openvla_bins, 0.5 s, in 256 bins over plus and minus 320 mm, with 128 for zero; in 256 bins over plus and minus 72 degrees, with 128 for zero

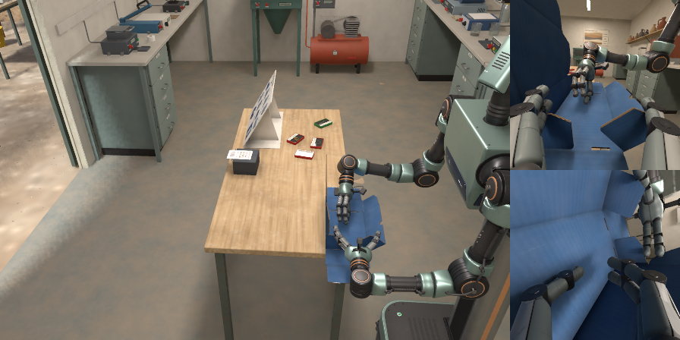R 352 196 1685, -12 93 -35, -41 -37 -84, 33, tips 0 -24 144, 12 26 147, -12 26 146. L 365 225 1541, 13 -57 81, 99 5 -12, 126, tips 0 77 145, 12 -74 147, -12 -72 147. Base. Camera 1955, -4 -83 -56

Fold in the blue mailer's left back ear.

128 128 128 128 128 128 137 128 128 128 128 128 128 128 128 128 123 127 129 128 127 130 255 128 127 128 128 128 128 128 127 128 128 128 128
